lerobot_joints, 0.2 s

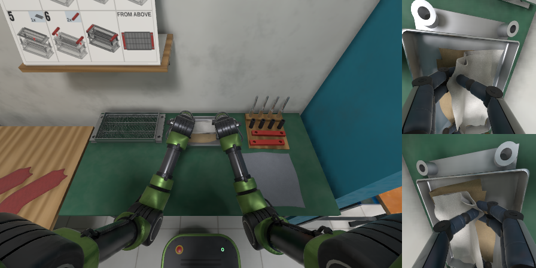R joints -16 11 98 -17 -55 -161, 637 -95 837, 28 0 -96, -96 0 -28, 0, tips 0 9 140, 12 21 145, -12 19 145. L joints -19 13 95 -19 -55 -158, 644 68 839, 28 0 -96, 96 -1 28, 0, tips 0 -13 137, 12 -24 145, -12 -24 146. Torso joints 578. Base. Head 0 55. Camera 106 0 1573, 57 0 -82, 0 -100 0
{"right_j1.pos": -16.4, "right_j2.pos": 10.6, "right_j3.pos": 98.2, "right_j4.pos": -16.7, "right_j5.pos": -54.9, "right_j6.pos": -160.6, "right_grip.pos": 0, "right_thumb_x.pos": 0.0, "right_thumb_y.pos": 8.7, "right_thumb_z.pos": 139.7, "right_index_x.pos": 11.5, "right_index_y.pos": 20.5, "right_index_z.pos": 145.2, "right_middle_x.pos": -11.5, "right_middle_y.pos": 19.3, "right_middle_z.pos": 145.5, "left_j1.pos": -19.4, "left_j2.pos": 12.9, "left_j3.pos": 95.4, "left_j4.pos": -19.3, "left_j5.pos": -55.1, "left_j6.pos": -157.9, "left_grip.pos": 0, "left_thumb_x.pos": 0.0, "left_thumb_y.pos": -13.3, "left_thumb_z.pos": 136.8, "left_index_x.pos": 11.5, "left_index_y.pos": -23.8, "left_index_z.pos": 145.4, "left_middle_x.pos": -11.5, "left_middle_y.pos": -23.8, "left_middle_z.pos": 145.6, "t1.pos": 578.0, "forward.pos": 0.0, "left.pos": 0.0, "turn_left.pos": 0.0, "pan.pos": -0.1, "tilt.pos": 54.9}

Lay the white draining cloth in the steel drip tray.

{"right_j1.pos": -16.7, "right_j2.pos": 10.6, "right_j3.pos": 98.5, "right_j4.pos": -17.0, "right_j5.pos": -55.8, "right_j6.pos": -160.8, "right_grip.pos": 0, "right_thumb_x.pos": 0.0, "right_thumb_y.pos": 19.0, "right_thumb_z.pos": 133.0, "right_index_x.pos": 11.5, "right_index_y.pos": 8.0, "right_index_z.pos": 141.0, "right_middle_x.pos": -11.5, "right_middle_y.pos": 5.8, "right_middle_z.pos": 141.0, "left_j1.pos": -19.2, "left_j2.pos": 12.7, "left_j3.pos": 96.0, "left_j4.pos": -18.0, "left_j5.pos": -55.6, "left_j6.pos": -158.7, "left_grip.pos": 0, "left_thumb_x.pos": 0.0, "left_thumb_y.pos": -18.7, "left_thumb_z.pos": 133.0, "left_index_x.pos": 11.5, "left_index_y.pos": -13.4, "left_index_z.pos": 141.9, "left_middle_x.pos": -11.5, "left_middle_y.pos": -12.4, "left_middle_z.pos": 142.1, "t1.pos": 578.0, "forward.pos": 0.0, "left.pos": 0.0, "turn_left.pos": 0.0, "pan.pos": -0.1, "tilt.pos": 54.9}
